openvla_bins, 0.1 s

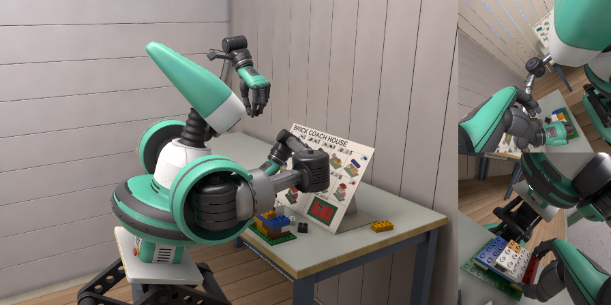R 111 164 1427, 1 95 31, -88 15 -44, 58, tips 15 11 124, 23 83 125, 6 83 125, -10 43 56, -22 42 51. L 70 -125 1327, 1 95 30, -60 -23 77, 10, tips 15 -34 125, 23 -59 126, 6 -59 126, -10 -40 66, -22 -39 59. Base. Camera 1426, -1 -96 -30

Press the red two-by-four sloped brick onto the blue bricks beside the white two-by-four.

128 130 128 128 128 128 113 128 128 128 128 128 128 128 128 128 128 128 128 128 128 128 128 128 128 128 128 128 28 128 128 128 128 128 128 128 128 128 128 128 128 128 128 128 128 128 128
